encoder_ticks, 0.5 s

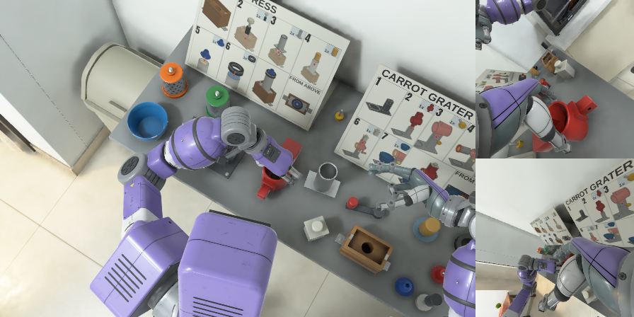R joints 97 36 -50 76 -51 82 -130, 493 -40 325, -70 71 -13, 68 58 -45, 90, tips 15 -5 124, 24 100 125, 6 100 125, -10 40 66. L joints 51 45 -15 118 78 -90 -41, 445 187 89, 19 4 -98, -19 98 0, 90, tips 15 5 124, 24 -99 126, 6 -99 125, -10 -40 66. Torso joints 467. Base. Camera 71 -55 1369, 24 24 -94, 69 -72 -1
3149,2454,1482,2913,1471,2979,574,90,15,-5,124,24,100,125,6,100,125,-10,40,66,2627,2559,1883,3385,2934,1028,1577,90,15,5,124,24,-99,126,6,-99,125,-10,-40,66,467,0,0,2048

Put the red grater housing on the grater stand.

3149,2454,1482,2912,1471,2979,574,90,15,-5,125,24,100,125,6,99,125,-10,40,66,2598,2554,1874,3365,2912,1059,1543,90,15,6,124,24,-99,125,6,-99,125,-10,-40,67,467,0,0,2048
